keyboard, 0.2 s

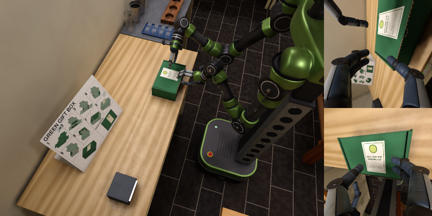R 91 1080 997, -13 95 -29, 27 31 91, 64, tips 0 -42 146, 12 38 147, -12 41 147. L 145 1074 863, -84 47 27, 44 88 -15, 40, tips 0 29 145, 12 -28 146, -12 -28 147. Base. Camera 2089, 2 85 52, 100 -3 0

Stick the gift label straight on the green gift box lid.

R> a19 r23 w24 z6 L> x1
